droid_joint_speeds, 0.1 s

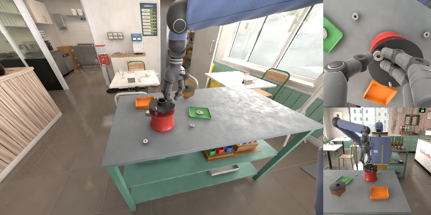R joints 137 33 -117 115 -74 35 52, 657 -144 1039, 0 0 -100, -44 90 0, 14, tips 0 -19 177, 15 17 178, -15 17 178. Torso joints 502. Camera 143 -15 1336, 82 -10 -57, -12 -99 0

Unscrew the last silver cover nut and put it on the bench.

[-0.07, 0.04, 0.11, 0.01, -0.10, -0.04, 1.77, 0.91, 0.000, 0.000, 0.000, 0.000, 0.000, 0.000, 0.000, 0.000, 0.000, 0.002]
